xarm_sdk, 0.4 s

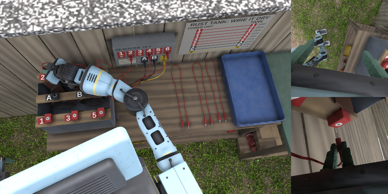R 768 51 1040, 65 53 -55, -63 78 1, 11. L 356 317 1101, 0 -1 -100, 93 -36 0, 110. Base. Camera 123 -150 2075, 28 -15 -95, -45 -89 1
right.set_servo_cartesian([767.8, 50.8, 1040.2, 178.7, 56.6, -142.4])
right.set_gripper_position(89)
left.set_servo_cartesian([355.8, 317.5, 1100.9, 179.8, 0.4, 68.7])
left.set_gripper_position(850)
base.move(0.0, 0.0, 0.0)

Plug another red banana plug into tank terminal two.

right.set_servo_cartesian([762.4, 52.3, 1033.4, 179.6, 56.8, -141.7])
right.set_gripper_position(1)
left.set_servo_cartesian([355.8, 317.4, 1101.2, 179.8, 0.3, 68.7])
base.move(-0.1, 0.0, 0.0)
